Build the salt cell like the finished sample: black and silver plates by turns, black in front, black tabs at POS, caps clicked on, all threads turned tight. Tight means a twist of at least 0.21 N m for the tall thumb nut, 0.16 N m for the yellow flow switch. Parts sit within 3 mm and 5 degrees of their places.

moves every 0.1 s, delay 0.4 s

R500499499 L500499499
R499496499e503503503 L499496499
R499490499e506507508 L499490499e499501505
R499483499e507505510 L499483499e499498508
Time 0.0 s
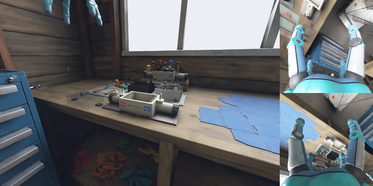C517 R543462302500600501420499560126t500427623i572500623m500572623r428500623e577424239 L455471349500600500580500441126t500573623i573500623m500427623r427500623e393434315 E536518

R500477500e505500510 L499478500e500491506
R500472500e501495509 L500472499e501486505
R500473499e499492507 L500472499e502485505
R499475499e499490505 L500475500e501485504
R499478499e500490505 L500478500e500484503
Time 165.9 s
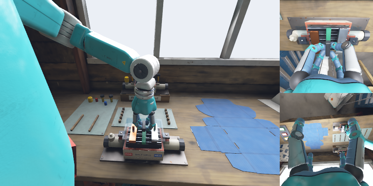C527 R562460288500600501440499580126t500427623i572500623m500572623r428500623e580439225 L502576331498600499574502567014t500519622i508500622m500492622r481500622e439495354 E553528

Lt500503499i503500499m500497499r497500499
Li503500499m500497499r497500499
Lt500502500
Lm500498500r498500500
Li504500500m500496500r500500501
Lt500499501i509500501m500490501r501500501
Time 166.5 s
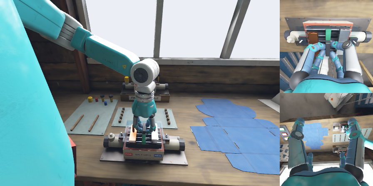C527 R562460288500600501440499580126t500427623i572500623m500572623r428500623e580439225 L503578331499600499574502567021t500523622i512500623m500489622r478500623e440497354 E553528

Lt500498501i509500501
Lt500499501
hold
L499498500
L499491500i501500500
L498484501500499500500
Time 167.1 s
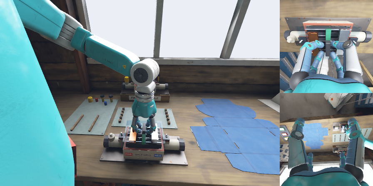C527 R562460288500600501440499580126t500427623i572500623m500572623r428500623e580439225 L503578331499600499574502567030t500523623i519500623m500480623r476500623e440497354 E553528

L491480507500496500500
L483478516500493500500t500504500i504500500m500496500r496500500
L472479527500489500500i505500500m500495500
L463481536500485500500t500504500r496500500
L458482540500483500500
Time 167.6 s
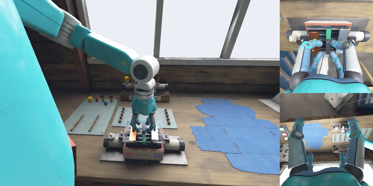C527 R562460288500600501440499580126t500427623i572500623m500572623r428500623e580439225 L502574332498600499573502568033t500523623i523500623m500477623r477500623e439495354 E553528

L458482540501483500500
L459481540501483500500
L460482540500483500500
L459482541500483500500
L459482540500483500500
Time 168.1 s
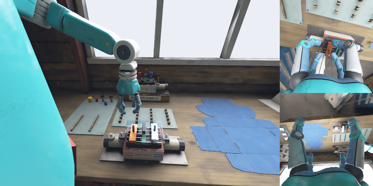C527 R562460288500600501440499580126t500427623i572500623m500572623r428500623e580439225 L487564348499600499556502583042t500528623i527500623m500473623r473500623e422479353 E553528

L458481541501483500500
L459481541501483500500
L459482541501483500500
L459482540500483499500
L458482540500483500500
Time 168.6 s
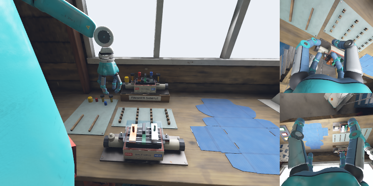C527 R562460288500600501440499580126t500427623i572500623m500572623r428500623e580439225 L464555370499600499527501596042t500528623i528500623m500472623r472500623e409461346 E553528

L458481541501483500500
L460482540501484500500
L459482540500484500500
L461482539500484500500
L464483537501485500500
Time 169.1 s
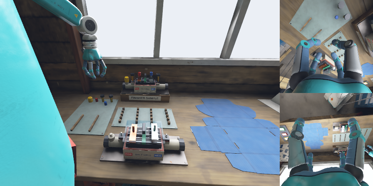C527 R562460288500600501440499580126t500427623i572500623m500572623r428500623e580439225 L442545393500600500495500600042t500528623i528500623m500472623r472500623e406454343 E553528

L470486531501487500500
L475489524501490500500e517519512
L483492516501494500500e516512510
L490494509501496501500e511509508
L495497504
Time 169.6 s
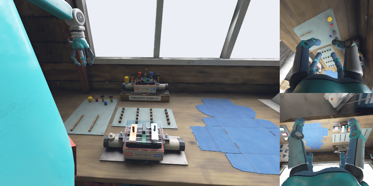C527 R562460288500600501440499580126t500427623i572500623m500572623r428500623e581439225 L419535416500600500463500593042t500528623i528500623m500472623r472500623e411464347 E553528

L498498501
L498498500500500500500
hold
hold
hold
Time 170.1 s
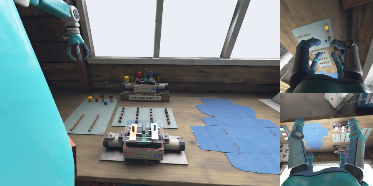C527 R562460288500600501440499580126t500427623i572500623m500572623r428500623e580439225 L413532423500600501455499589042t500528623i528500623m500472623r472500623e416468350 E553528

hold
R499501499 L499501499
R499506499e501507500 L500506499e499507500
R500512500e501513500 L500512499e500514500
R500516500e500518500 L500517500e500519500
R499520500e501521500 L500520500e500522500
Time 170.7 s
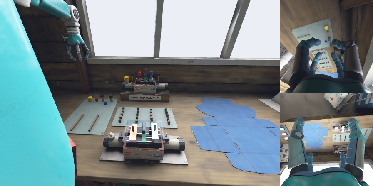C527 R562460288500600501440499580126t500427623i572500623m500572623r428500623e580439225 L413532423500600501455499589042t500528623i528500623m500472623r472500623e416468351 E553528

R499524499e503524500 L500524499e500524500
R500523499e503523500 L499523499e500523500
R500518499e501520500 L499518500e500520500
R499517499e500519500 L499516500e500519500
R499519499e500520500 L499518499e500520500
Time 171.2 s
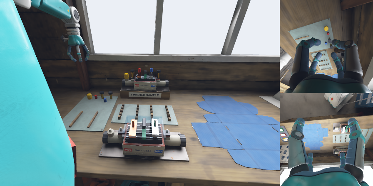C527 R562461288500600501440499580126t500427623i572500623m500572623r428500623e581441225 L413534423500600501455499589042t500528623i528500623m500472623r472500623e416470351 E553528

R500521500e501522500 L499521499e500522500
R500520500e501522500 L500520500e500522500
R499519499e501521500 L500520500e500521500
R499520499e501521500 L499520499e500521500
R499520499e501522500 L499520499e500522500
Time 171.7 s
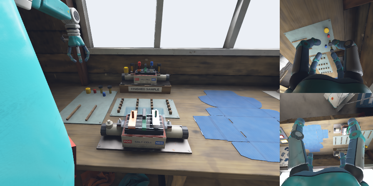C527 R562462288500600501440499580126t500427623i572500623m500572623r428500623e581440225 L413534423500600501455499589042t500528623i528500623m500472623r472500623e416469351 E553528

R499520500e501522501 L500520500e500522500
R500518500e501520501 L500518500e500520500
R500519499e501520500 L500519499e500519500
R499520499e502522500 L499520499e500521500
R499519499e501521501 L499519500e500521500
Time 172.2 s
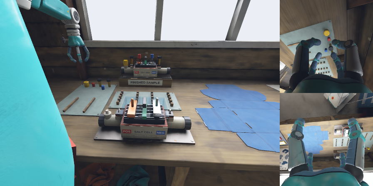C527 R562462288500600501440499580126t500427623i572500623m500572623r428500623e582441225 L413534423500600501455499589042t500528623i528500623m500472623r472500623e415470351 E553528

R499518500e501520501 L499519500e500520500
R499517500e501519501 L500517499e500519500
R499518499e502519501 L500517499e500519500
R499518499e502519500 L499518499e500519500
R500515499e500518501 L499515500e500518500
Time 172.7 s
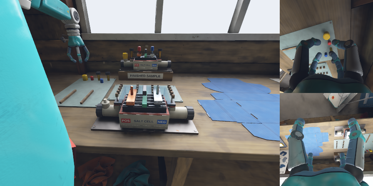C527 R562462288500600501440499580126t500427623i572500623m500572623r428500623e583441225 L413534423500600501455499589042t500528623i528500623m500472623r472500623e415470351 E553528

R500510499e499515501 L500511500e499515500
R499505499e499509501 L500505499e498509501
hold
hold
hold
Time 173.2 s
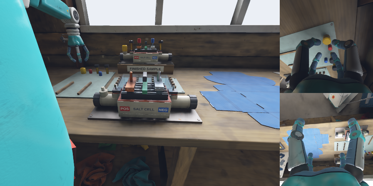C527 R562460287500600500440500580126t500427623i572500623m500572623r428500623e583440225 L412533422500600501455499589042t500528623i528500623m500472623r472500623e415468350 E553528

L500500500
hold
L500500500500496500500
L501501500499486500500
L501505500499481500500
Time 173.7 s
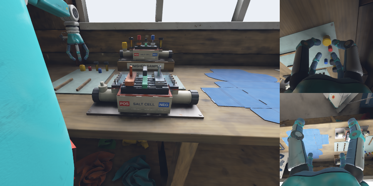C527 R561459287500600501440499580126t500427623i572500623m500572623r428500623e583438225 L412532422500600501455499589042t500528623i528500623m500472623r472500623e414467350 E553528

L501513500500484500500
L500518500500490500500
L500520499
L499518500500499500500
L499514499
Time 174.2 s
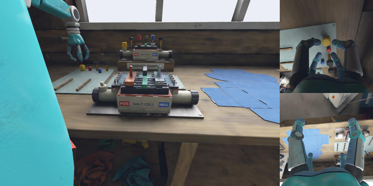C527 R561459287500600501440499580126t500427623i572500623m500572623r428500623e583438225 L413533423500600500441500580042t500528623i528500623m500472623r472500623e415468351 E553528

L500508500t500495500i495500500m500505500r505500500
L500503500
Lt500495500i495500500m500505500r505500500
Lt500495500i495500500m500505500r506500500
Lt500495500i495500500m500505500r505500500
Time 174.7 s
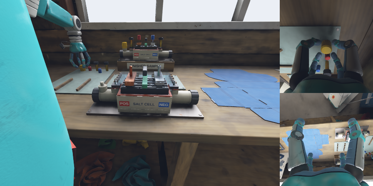C527 R561459287500600501440499580126t500427623i572500623m500572623r428500623e583438225 L413543422500600500433500574042t500528623i528500623m500472623r472500623e417475352 E553528

Lt500495500i495500500m500505500r506500500
Lt500499500i499500500m500501500r502500500
Lt500494497i491500496m500509496r509500496
Lt500488494i483500491m500518491r517500491
Lt500483491i477500487m500524487r523500486
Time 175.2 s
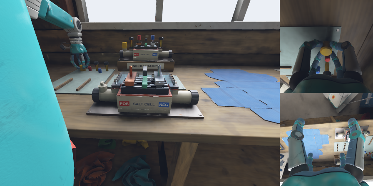C527 R561459287500600501440499580126t500427623i572500623m500572623r428500623e583438225 L413544423500600500433500575028t500520623i521500623m500479623r479500624e417475352 E553528

Lm500522488
Lt500485492r522500488
hold
hold
R499497499 L500498499
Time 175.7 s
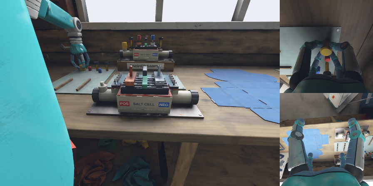C527 R561459287500600501440499580126t500427623i572500623m500572623r428500623e583438225 L413544423500600500433500575024t500518623i519500623m500481623r482500623e417475352 E553528

R499492499e500493500 L500493499e500494500
R499485499e499486499 L499485500e500487500
R499478499e497481499 L499478500e500482500
R499475499e496479500 L500474499e499480499
R499475500e497478500 L500474499e499479499
R500477500e498479500 L499477499e500480500
R500479499e499480499 L500479500e501481500
